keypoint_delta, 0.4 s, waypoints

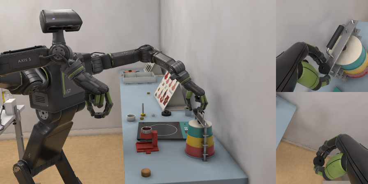R -138 313 923, 1 100 -1, 98 -1 -19, 21, tips 16 28 124, 25 63 126, 7 64 126, -11 43 56, -22 42 51. L 274 469 1401, 0 100 -5, -87 2 48, 34, tips 15 -22 124, 24 -71 125, 6 -71 125, -10 -40 64, -21 -39 57. Base. Camera 664, -1 26 97, 100 3 0

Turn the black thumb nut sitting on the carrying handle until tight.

R500501498514499498485499504t502519494i498489497m499491497r501499500l500500500 L502498491492500469508502557t500500500i500500501m500499500r500500503l500500502 B500500500
